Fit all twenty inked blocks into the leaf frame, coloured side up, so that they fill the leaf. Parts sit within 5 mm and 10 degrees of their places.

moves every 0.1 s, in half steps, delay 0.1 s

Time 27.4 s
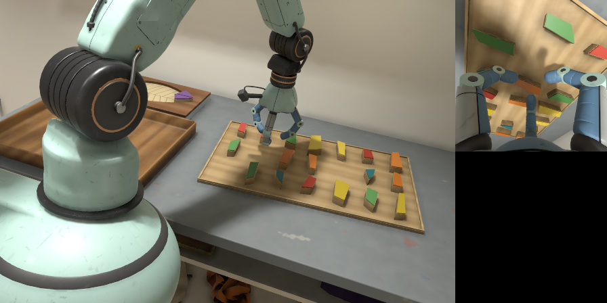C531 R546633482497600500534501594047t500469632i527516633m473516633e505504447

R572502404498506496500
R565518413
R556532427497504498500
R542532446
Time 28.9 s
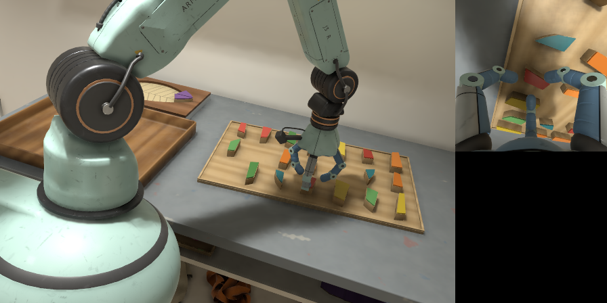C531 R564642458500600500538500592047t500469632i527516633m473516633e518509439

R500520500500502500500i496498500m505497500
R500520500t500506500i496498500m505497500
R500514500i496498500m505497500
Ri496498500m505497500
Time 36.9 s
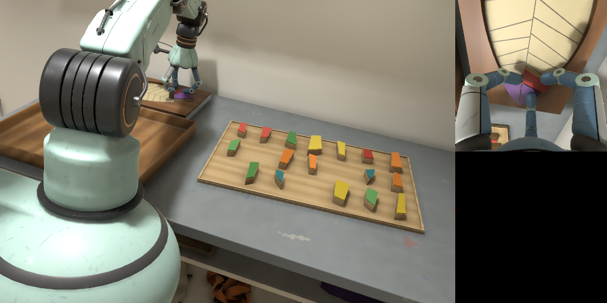C531 R477640568488599497563510577041t500472633i525514633m475514633e474546489

R538462480501494498500
R566470468501490498500
R586480457502486497500
R600490450502484497500
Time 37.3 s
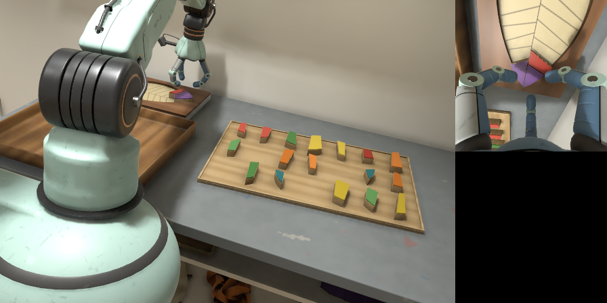C531 R488633563489599497558508581049t500467634i528516633m472516634e480536485

R607496448503482495500
R608500446503482495500
R609500444503482495500
R609500444501482496500
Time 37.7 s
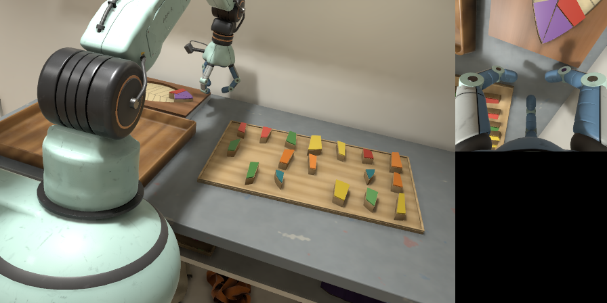C531 R511632551492600499547504588049t500467634i529517633m472516634e490530478

R612500444501480496500
R609500444502480494500
R610500443502482494500
R610500443502482494500
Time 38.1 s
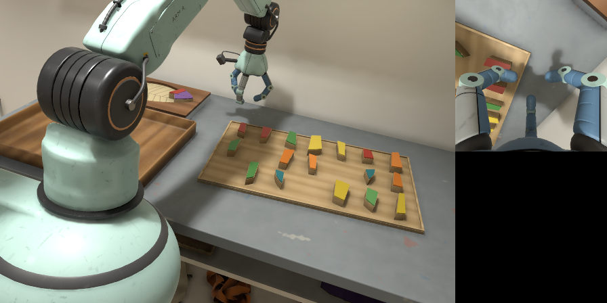C531 R534632539495600500534502594049t500467634i529517633m472516634e501528472

R611500445502482494500
R611500445502482494500
R609500444502482494500
R610500443502482494500
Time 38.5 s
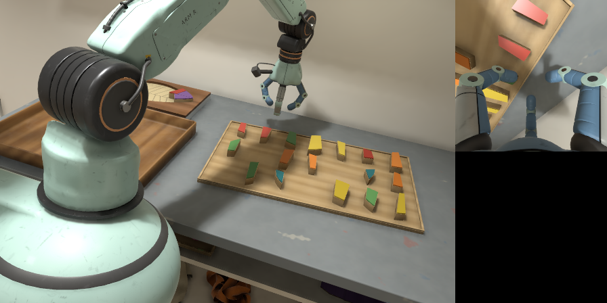C531 R558632527498600501521499598049t500467634i529517633m472516634e512530466

R609498444502482494500
R609500444499482494500
R609500444500482493500
R610500443502482494500
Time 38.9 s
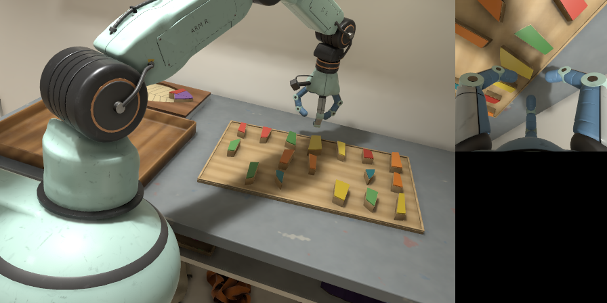C531 R582632515501600502507498600049t500467634i529517633m472516634e523536460

R608502443502482494500
R596522450499484494500
R584538459499486494500
R563538468501488496500
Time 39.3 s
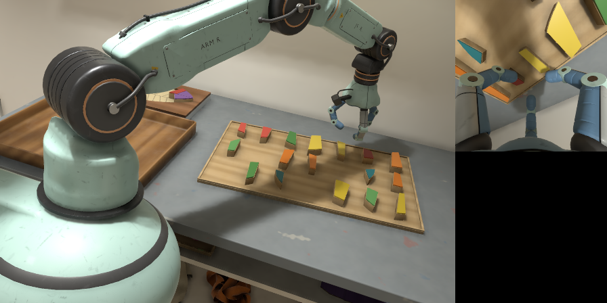C531 R604635503504600503494498600049t500467634i529517633m472516634e534551454

R545528477502492497500
R525520488
R511518495499498497500
R503514499
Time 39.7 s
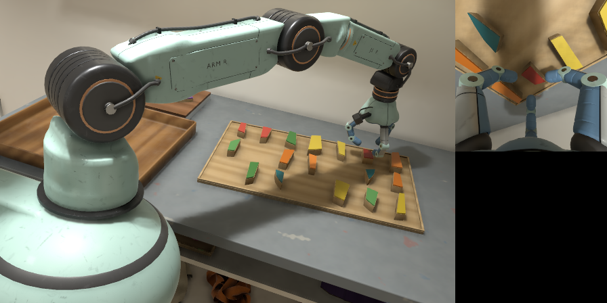C531 R613641499506600504489497599049t500467634i529517633m472516634e537560451

R500510500
R502504501
hold
hold
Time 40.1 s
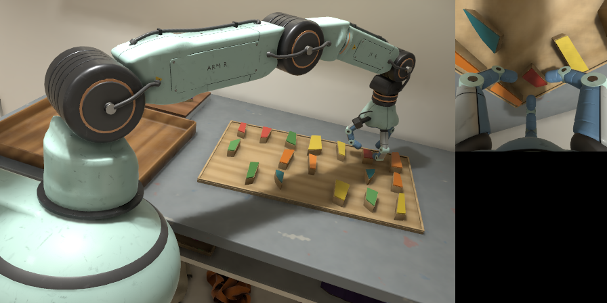C531 R613642499506600503488497599049t500467634i529517633m472516634e538561452

hold
R502512501500502500500t500505499i495497499m504498499
R502524501
R501524503m504498499
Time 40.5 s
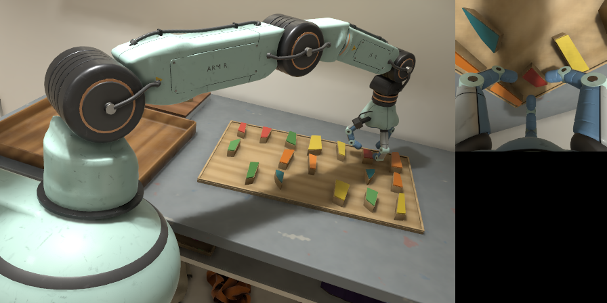C531 R613644499506600503489497599045t500470633i527515633m473516633e538563452

R501516503i495497500m505497500
R500506500t500507500
Ri496497500m504497500
Rt500505500i496497500m505497500
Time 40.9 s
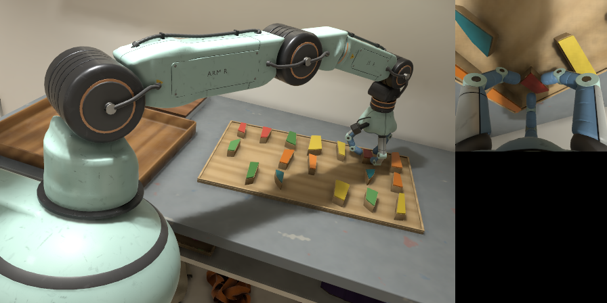C531 R613647499506600503489497599033t500476633i521512633m478513633e538565452

Rt500503500i495497500m505497500
Ri495498500m505497500
Rt500499499i498500499m502499499
Rt500501498i496498497m505498497
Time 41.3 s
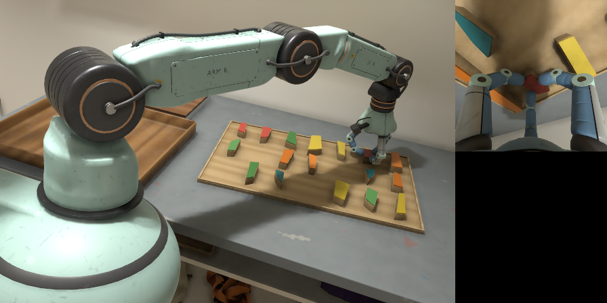C531 R613647499506600503489497599027t500479633i519510634m481510634e538565452

Rt500502497i494497495m507497495
Ri494497496
Rt500502499
hold
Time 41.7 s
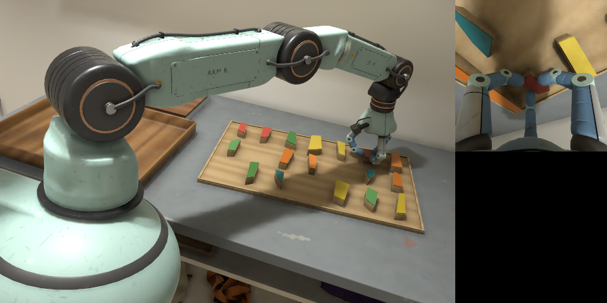C531 R613647499506600503489497599026t500479631i519509632m481509633e538565452

R502492501
R502482501i493499497m506498497
R500470500
R496462499
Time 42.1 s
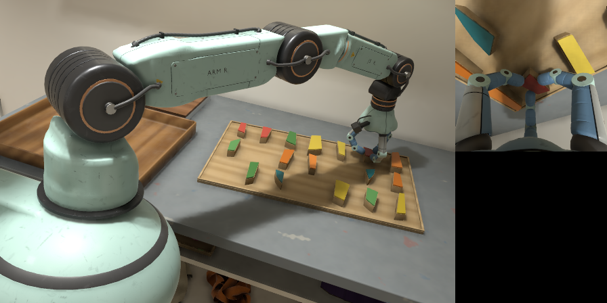C531 R614644499506600503489497599026t500479631i519509632m481509633e538563452

R480462508
R460464519m507499497
R433454529500498500500
R412446536500496500500
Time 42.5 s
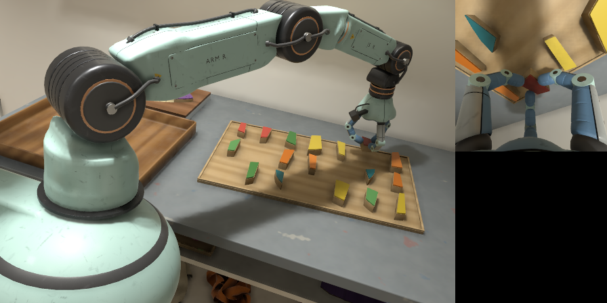C531 R608636502506600503489497599026t500479631i519510633m481509633e532546454

R396462542499494502500
R390486546
R389498547499496502500
R385500550502494501500
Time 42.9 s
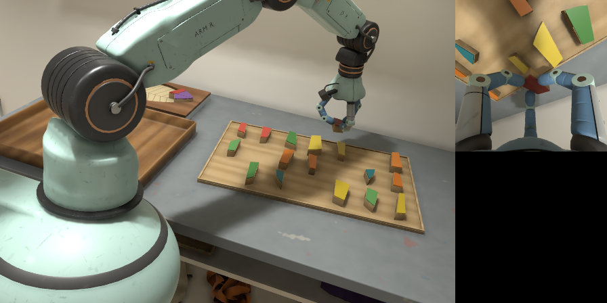C531 R585630511506600504486497599026t500479631i519510633m481509633e519529459

R387500548501494503500m507500497
R385500547499496502500
R387500548499496502500
R384500548500494500500
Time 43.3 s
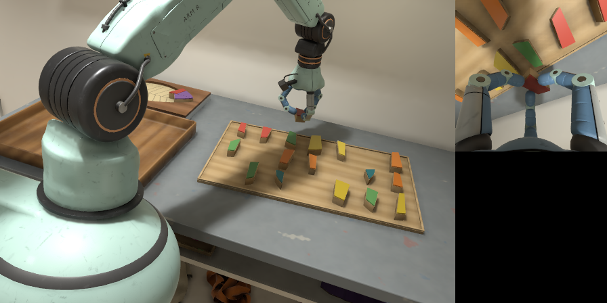C531 R560630521506600504482497598026t500480631i519510633m481509633e507521464

R387500548m507499496
R388500546501496503500i493498496
R387500548501494503500
R384500548499494502500
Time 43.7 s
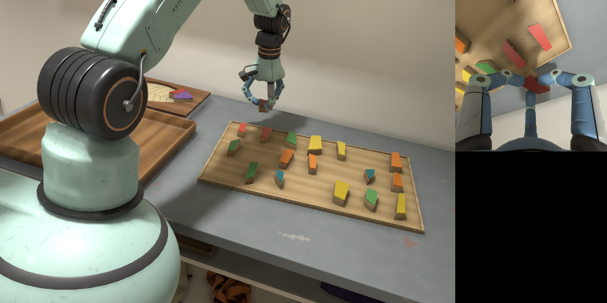C531 R536630532506600504478497598026t500480631i519510633m481510633e495517468

R387500548500494500500
R388500546502496501500
R385500547501496503500
R384500548499494502500
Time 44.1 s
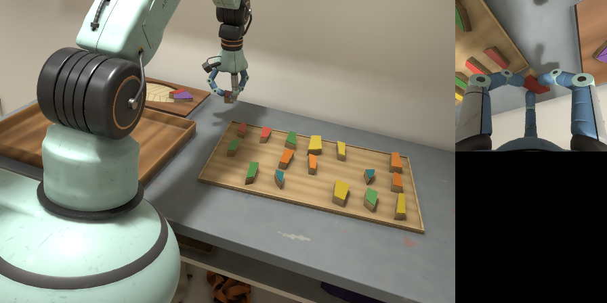C531 R511630542506600505475497597026t500480631i519510633m481510633e483517473

R387500548500494500500m508500496
R388502546502496501500
R397506543502496501500t500500501
R411510538502496501500m507499496
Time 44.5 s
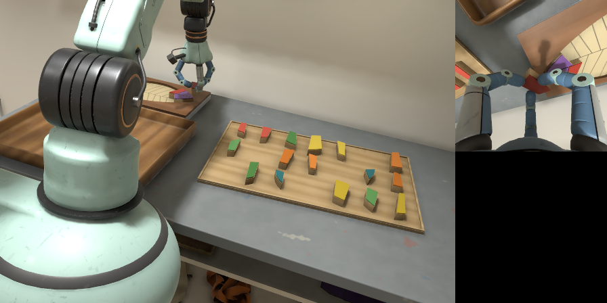C531 R487630552506600505471497596026t500480631i519509633m482510633e472521478

R433516527i492499496
R454520517499498502500t500501499i493498497m506497497
R473522511
R488518506502498501500
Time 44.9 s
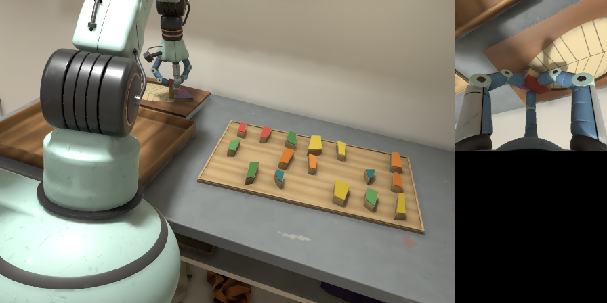C531 R473634557506600504469498595025t500480632i519509632m481510633e467526482

R499514502
R500508500i494499497
hold
hold
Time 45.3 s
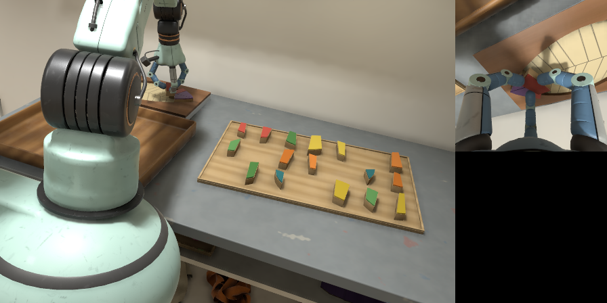C531 R473636558505600505469497595025t500480632i519509633m481509633e467527482

hold
R501504498498508499500m506498496
R498510499498512499500
R496516499498508499500
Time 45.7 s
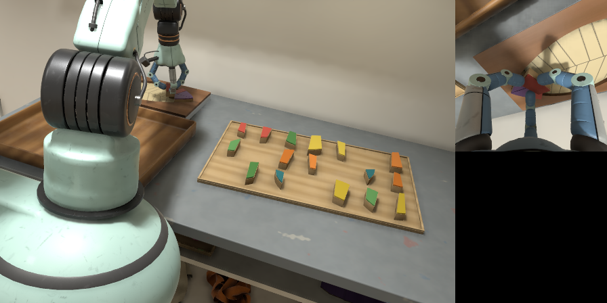C531 R472637558506600504473498596025t500480632i519509633m481509633e466528483

R498518499
R503514502502500501500
R505508506
R504508505504500501500
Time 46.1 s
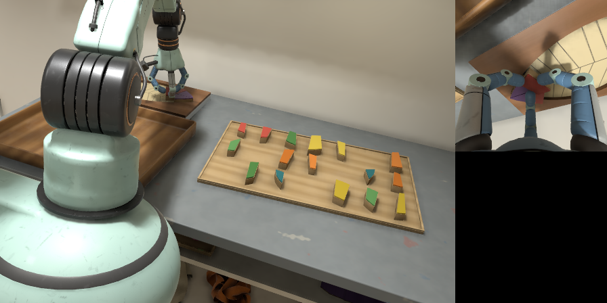C531 R473640558506600504474497597025t500480632i519509633m481509632e467530484

R502510501509500501500
R501508498510500500500m506498497
R501506498510500500500i494499497
R499506497512500501500
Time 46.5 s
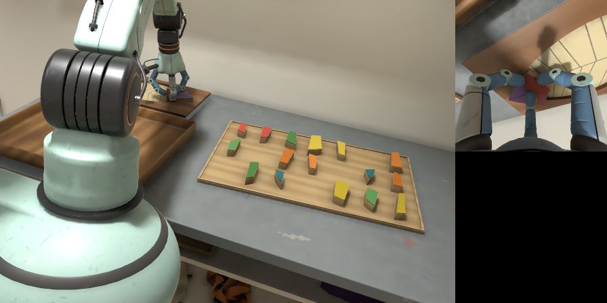C531 R473642558506599511474491596025t500479631i519508632m481509632e467528482

R501504496510500502500
hold
hold
R500502500m506499497
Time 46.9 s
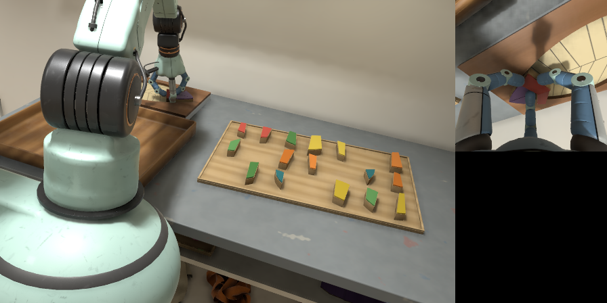C531 R473643558505599516474486596025t500479631i519508632m481509632e467526481

hold
hold
hold
Ri497499499m503499499
Rt500500499i499500500m501500500
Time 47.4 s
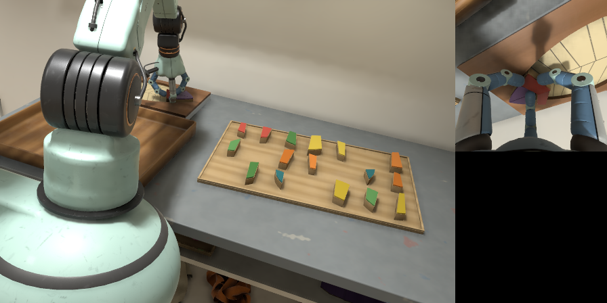C531 R473643558504599516474486596025t500480631i519508633m481509632e467526481

Rt500498500i502501500m498501500
Rt500495500i504502500m496502500
hold
Rt500497501i503503500m497502500
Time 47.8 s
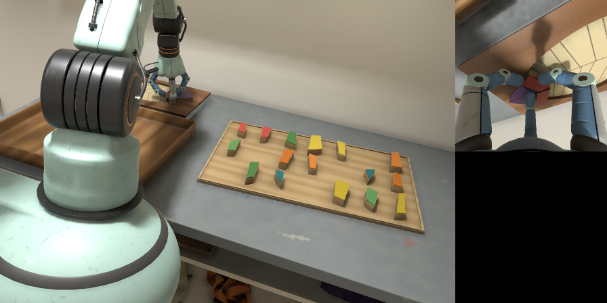C531 R473643558505599516474486596032t500476631i522510633m478511632e467526481

Rt500498501m499502500
Ri501502500
hold
Ri500501500
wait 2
R500486500t500496500i503503500m496503500
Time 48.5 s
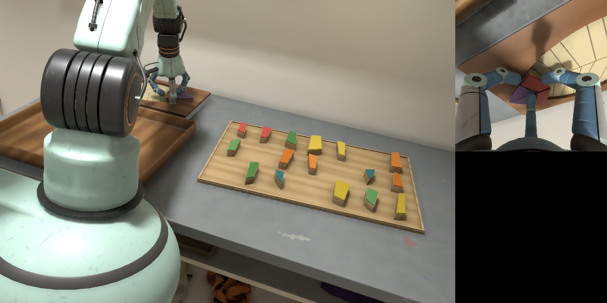C531 R473643558505599516474486596036t500473632i523513633m477513633e467526481

R503472499500502500500
R517464490500504500500i503502500m497502500
R535462478497506501500
R559470463496510502500
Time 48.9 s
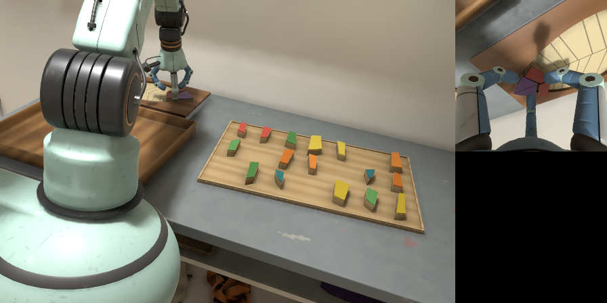C531 R477636556505599515477487596044t500470632i526515633m474515633e469520478

R579480453495514504500
R593490443494516505500
R598498439492516504500
R602500437493518503500
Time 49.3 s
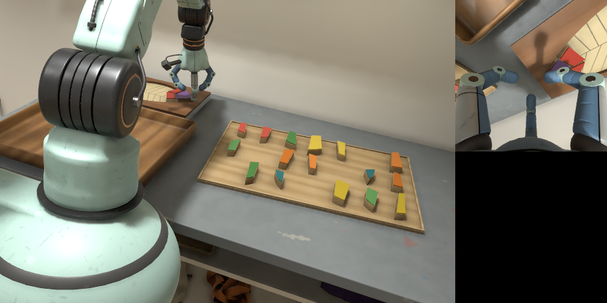C531 R496633544503599511488490599045t500469632i526515633m474515633e479515473

R601500439493518503500
R604500438493518503500
R604502438493518503500
R602500437492518502500
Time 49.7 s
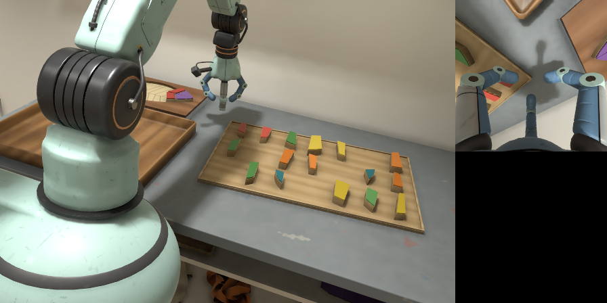C531 R517633530501600506502494600045t500469632i526515633m474515633e490513467

R599502437492518502500
R590516443493516503500
R579532453494514501500
R558532465496510499500
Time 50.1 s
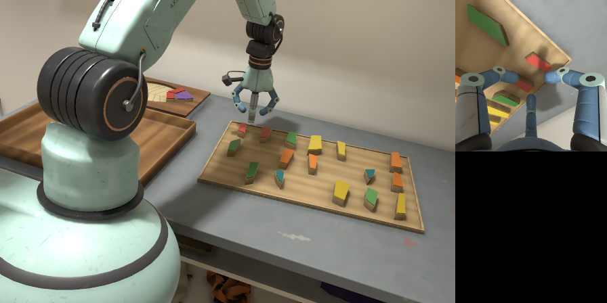C531 R537637518500600501514499599045t500469632i526515633m474515633e500516464

R541526475496506499500
R523520484497504501500
R509520494
R503512499
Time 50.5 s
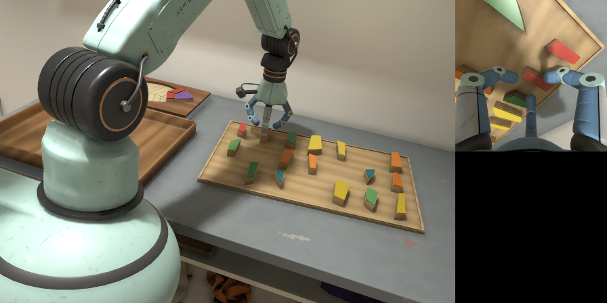C531 R543641514499600499517501598045t500469632i526515633m474515633e504520464

R502508501
R500504500
hold
hold
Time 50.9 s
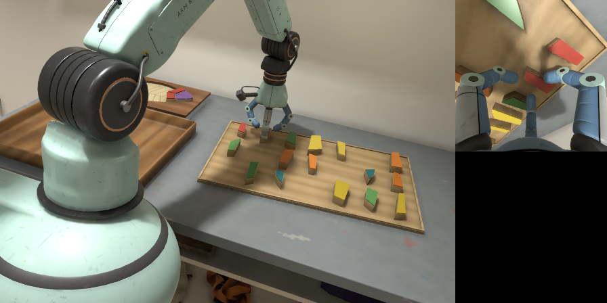C531 R543643514499600499517501598045t500469632i526515633m474515633e505520465

R500500500
R500502500t500503500i495497500m504497500
R500512500
R500520500500498500500t500505500m504498500
R500520500t500505500i495497500m505498500
R500514500i495497500m504498500
